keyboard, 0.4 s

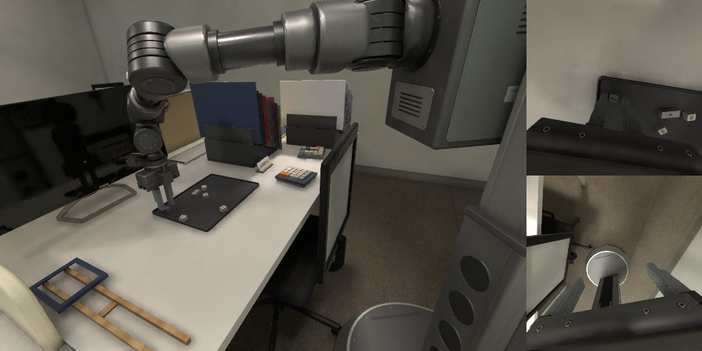R 589 150 833, 0 100 0, 100 0 7, 110. L -323 403 679, 0 100 0, 54 0 84, 24. Camera 1184, -3 43 90, 100 6 0

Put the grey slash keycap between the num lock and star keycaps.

L> f10
